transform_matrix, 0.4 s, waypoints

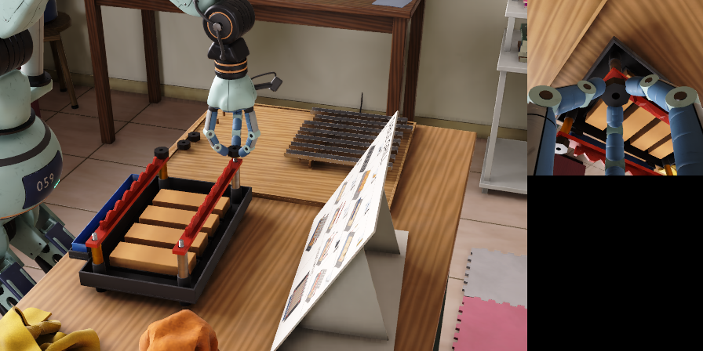R 516 -36 926, 1 0 -100, 21 -98 1, 24, tips 0 -19 146, 17 10 147, -17 10 146. Base. Camera 1010 -1247 1585, -30 82 -48, 94 33 -1
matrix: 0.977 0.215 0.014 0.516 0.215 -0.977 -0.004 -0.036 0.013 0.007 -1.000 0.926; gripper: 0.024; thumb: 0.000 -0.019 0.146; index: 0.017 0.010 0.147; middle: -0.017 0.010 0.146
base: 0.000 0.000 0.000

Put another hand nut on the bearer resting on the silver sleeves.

matrix: 0.977 0.211 0.002 0.516 0.211 -0.977 0.004 -0.036 0.002 -0.003 -1.000 0.918; gripper: 0.010; thumb: 0.000 -0.012 0.143; index: 0.006 0.003 0.141; middle: -0.007 0.006 0.141
